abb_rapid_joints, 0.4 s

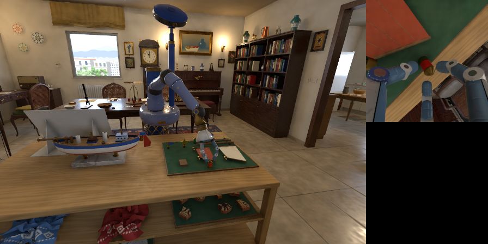R joints -10 64 21 69 -48 25 40, 723 246 56, 48 13 -87, 84 22 49, 34, tips 0 -25 146, 22 13 146, -22 12 146. Torso joints 576. Base. Camera 1471 -47 507, -93 19 -31, 19 98 2
MoveAbsJ [-9.9,64.4,21.0,68.6,-48.0,25.0,39.6], vmax, fine, tool0;
g_MoveTo 33.8;
Set_thumb [0.0,-24.6,146.3];
Set_index [21.6,12.8,146.1];
Set_middle [-21.7,12.4,146.4];
Set_torso [576.4];
Set_base [0.0,0.0,0.0];

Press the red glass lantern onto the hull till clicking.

MoveAbsJ [-10.2,69.3,21.7,62.6,-47.5,26.1,37.3], vmax, fine, tool0;
g_MoveTo 34.1;
Set_index [21.9,13.0,146.2];
Set_middle [-21.4,13.1,146.3];
Set_base [0.0,0.1,0.0];
